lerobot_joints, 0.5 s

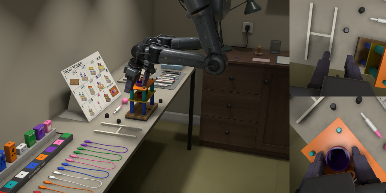R joints -7 -2 -44 103 4 -80 -22, 324 91 191, 17 29 -94, 87 -50 0, 52. L joints -28 0 -1 126 7 -83 -5, 328 250 209, 28 0 -96, 1 -100 0, 30. Torso joints 638. Base. Camera -352 2002 926, 30 -88 -37, -95 -32 0
{"right_j1.pos": -7.1, "right_j2.pos": -2.3, "right_j3.pos": -43.7, "right_j4.pos": 102.5, "right_j5.pos": 4.1, "right_j6.pos": -80.3, "right_j7.pos": -22.0, "right_grip.pos": 56, "left_j1.pos": -27.8, "left_j2.pos": 0.1, "left_j3.pos": -1.0, "left_j4.pos": 126.4, "left_j5.pos": 6.6, "left_j6.pos": -82.5, "left_j7.pos": -5.1, "left_grip.pos": 32, "t1.pos": 638.3, "forward.pos": 0.0, "left.pos": 0.0, "turn_left.pos": 0.0}

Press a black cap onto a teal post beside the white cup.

{"right_j1.pos": -10.3, "right_j2.pos": 2.7, "right_j3.pos": -42.4, "right_j4.pos": 116.0, "right_j5.pos": 5.9, "right_j6.pos": -89.5, "right_j7.pos": -20.0, "right_grip.pos": 39, "left_j1.pos": -27.9, "left_j2.pos": 0.0, "left_j3.pos": -0.9, "left_j4.pos": 126.4, "left_j5.pos": 6.6, "left_j6.pos": -82.5, "left_j7.pos": -5.2, "left_grip.pos": 32, "t1.pos": 638.3, "forward.pos": 0.0, "left.pos": 0.0, "turn_left.pos": 0.0}
